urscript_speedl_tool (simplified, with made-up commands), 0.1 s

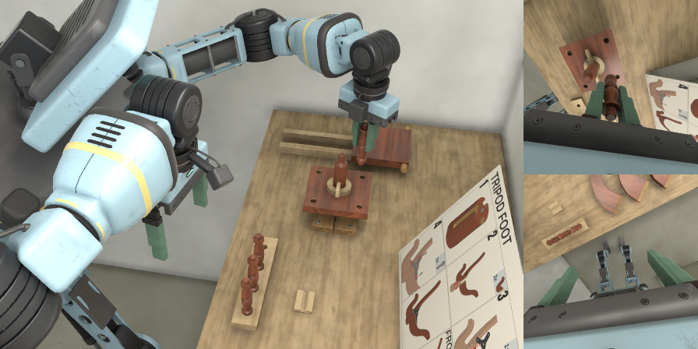R -121 658 670, 0 100 0, -40 0 -91, 110. L 206 795 1047, 0 100 0, 75 0 -66, 21. Base. Camera 1018, 0 64 77, 100 0 0

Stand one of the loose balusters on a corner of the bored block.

right: speedl(in_tool([0.000, 0.000, 0.000, 0.00, 0.00, 0.00]), a=5)
right: rq_move(0)
left: speedl(in_tool([0.155, -0.051, 0.160, -0.03, 0.01, -0.58]), a=5)
left: rq_move(255)
set_base([0.000, 0.000, 0.00])
